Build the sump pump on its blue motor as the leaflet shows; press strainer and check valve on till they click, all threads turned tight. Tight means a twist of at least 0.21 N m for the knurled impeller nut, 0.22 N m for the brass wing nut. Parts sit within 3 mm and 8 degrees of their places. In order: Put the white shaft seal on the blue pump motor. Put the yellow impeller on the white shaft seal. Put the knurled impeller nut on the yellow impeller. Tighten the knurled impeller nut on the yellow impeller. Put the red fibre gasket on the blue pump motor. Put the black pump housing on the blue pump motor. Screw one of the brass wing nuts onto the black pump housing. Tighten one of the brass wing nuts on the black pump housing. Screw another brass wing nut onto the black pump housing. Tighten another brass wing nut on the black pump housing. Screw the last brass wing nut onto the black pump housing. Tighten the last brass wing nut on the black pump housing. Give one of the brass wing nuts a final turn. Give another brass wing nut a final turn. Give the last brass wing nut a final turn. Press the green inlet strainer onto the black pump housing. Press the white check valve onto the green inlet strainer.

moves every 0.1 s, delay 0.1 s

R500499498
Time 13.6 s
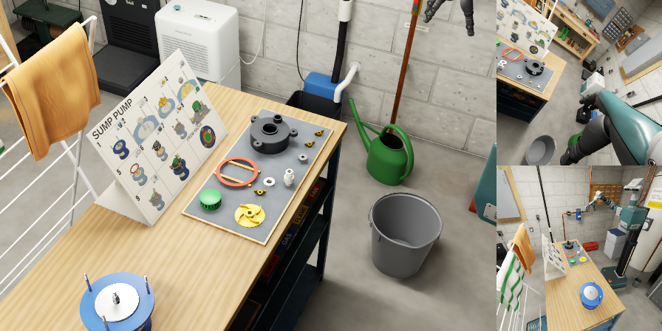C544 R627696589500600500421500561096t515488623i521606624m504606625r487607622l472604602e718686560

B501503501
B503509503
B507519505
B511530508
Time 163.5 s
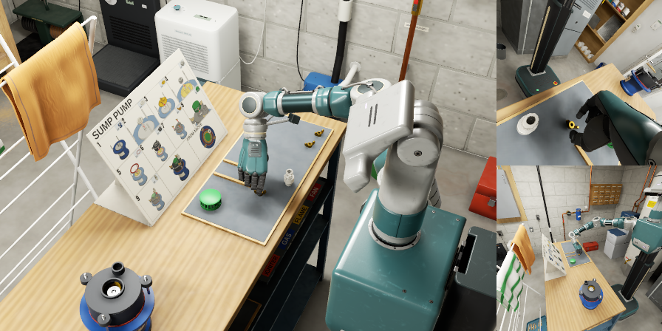C544 R504783530499600500494500400013t515527624i515567625m506544574r490540567l479539560e570708522

R501508499
R501508498
R501506498
R500503498
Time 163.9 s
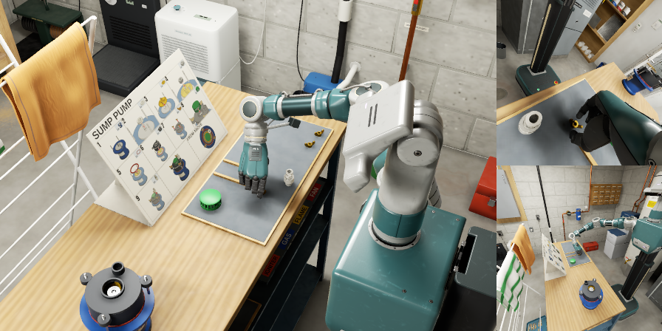C544 R505787530499600500494500400013t515527624i515567625m506544574r490540567l479539560e570709522

R500501499
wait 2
Rt500502500i499499500
Rt500505500i500493500
Ri500497500
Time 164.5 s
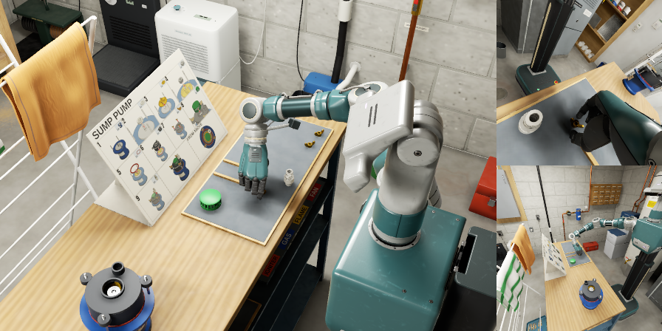C544 R505787530499600500494500400013t515527624i515567625m506544574r490540567l479539560e569709522

Rt500504500i500496500
Rt500504500i500496500
Rt500504500
Rt500503499m500500499r500500499
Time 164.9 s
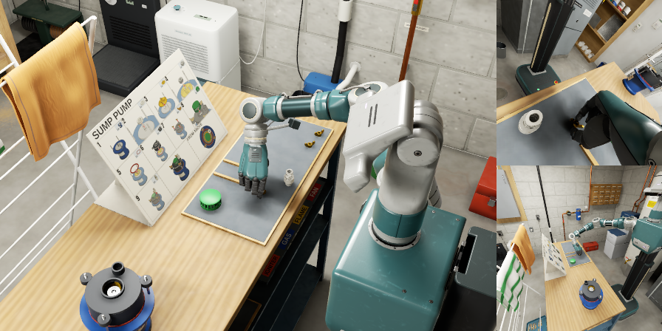C544 R505787530499600500494500400005t515532624i515562625m506544574r490540567l479539560e569709522

Rt501507498i501493498m500500497r500500497l500500497
Rt501506498l501500497
Rt500506499i501492498m500500497r500500497
Rt500505499i501494498m500500497r500500497l501501498
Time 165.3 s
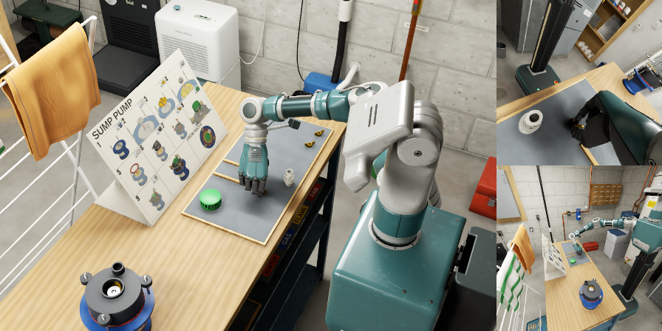C544 R505787530499600500494500400002t515534624i516560625m506544572r490540564l479539557e569709522

Rt500504499i500496499m500500497r500500497l500500498
Rm500500497r500501498l500500498
Rl500501499
R500497497500501500500
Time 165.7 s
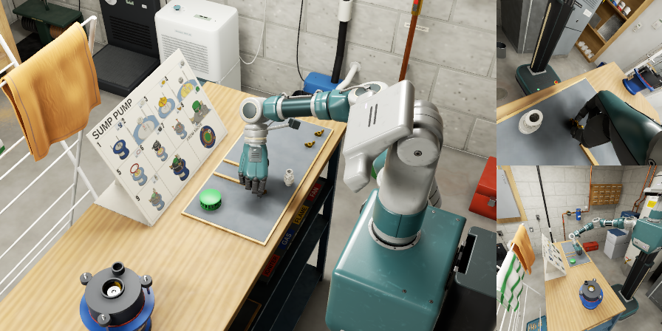C544 R505787530499600500494500400003t515534624i516559625m507544568r490540561l479540555e569709522

R498494495
R494488489500504500500
R488482480500508500500
R480478470500513500500
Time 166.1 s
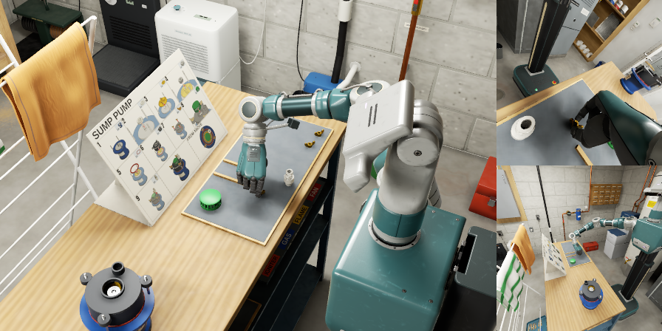C544 R502783526500600500489500401003t515534624i516560626m507544568r490541561l479541555e571708522

R473475460501517500500
R468474452501520500500e503490502
R466474448500522500500
R465474447499523500500
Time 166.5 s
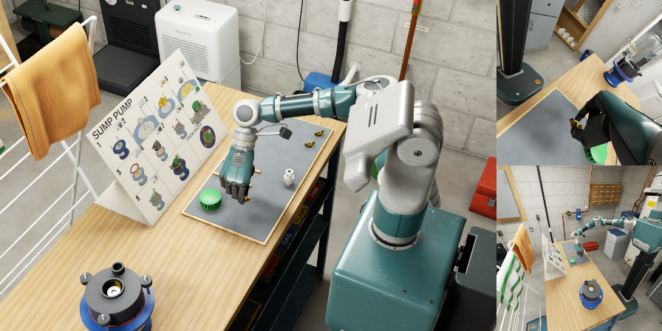C544 R490773509500600501463501407003t515534624i516560626m507544568r490541561l479541555e573704523

R465474447500523501500
R465474447500522501500t501505499
R465474447500522501500t501507498i501494498m500500499r500501499l500500499
R464475447500523500500t501506499e474491500
